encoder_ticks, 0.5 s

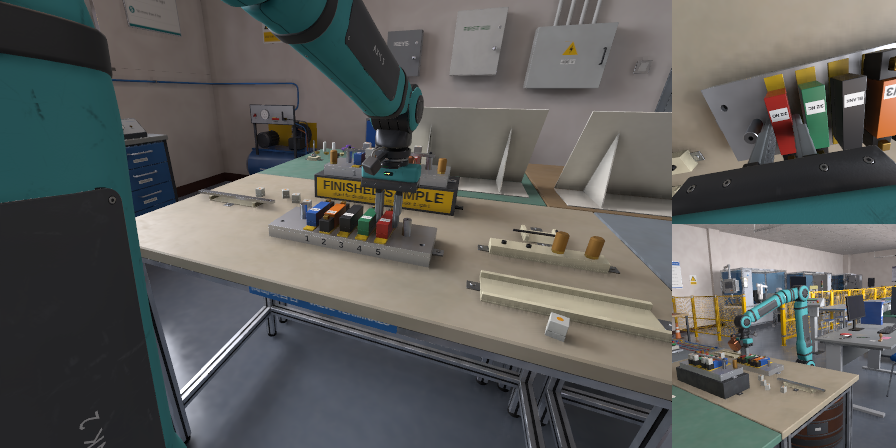R joints 6 -1 112 0 69 -7, 625 -62 857, 0 0 -100, -1 100 0, 23. Base. Camera 24 -192 1107, 85 35 -39, 38 -92 1
2119,2039,3317,2048,2835,1971,23,0,0,2048

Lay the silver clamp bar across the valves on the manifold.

2119,2038,3315,2048,2838,1977,38,0,0,2048
